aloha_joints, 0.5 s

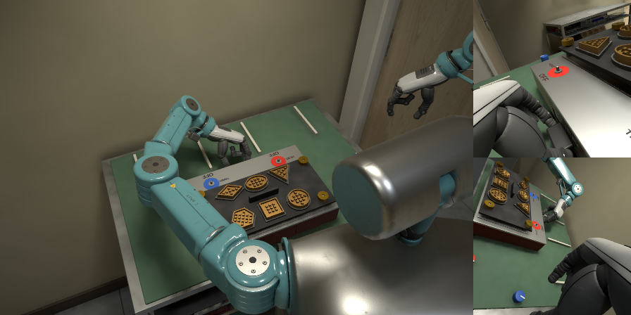R joints 111 46 -70 90 112 -82 -26, 539 -173 1046, 0 0 -100, 26 97 0, 29, tips 15 16 124, 15 77 126, 6 43 74. L joints 100 44 -96 58 140 -83 -58, 551 253 862, -43 -18 -89, -29 96 -5, 20, tips 15 -23 124, 14 -70 125, 7 -45 63. Torso joints 188. Base. Camera -178 259 1683, 68 0 -73, -4 -100 -3
[1.745, 0.763, -1.679, 1.005, 2.447, -1.454, -1.004, 0.21, 0.015, -0.023, 0.124, 0.014, -0.070, 0.125, 0.007, -0.045, 0.063, 1.936, 0.800, -1.224, 1.570, 1.960, -1.432, -0.454, 0.30, 0.015, 0.016, 0.124, 0.015, 0.077, 0.126, 0.006, 0.043, 0.074, 0.188, 0.000, 0.000, 0.000]

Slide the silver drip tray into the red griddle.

[1.753, 0.739, -1.669, 0.952, 2.452, -1.497, -1.016, 0.08, 0.015, -0.021, 0.124, 0.014, -0.071, 0.125, 0.007, -0.045, 0.063, 1.946, 0.830, -1.231, 1.698, 1.912, -1.376, -0.280, 0.32, 0.015, 0.015, 0.124, 0.015, 0.078, 0.126, 0.006, 0.043, 0.074, 0.188, 0.000, 0.000, 0.000]
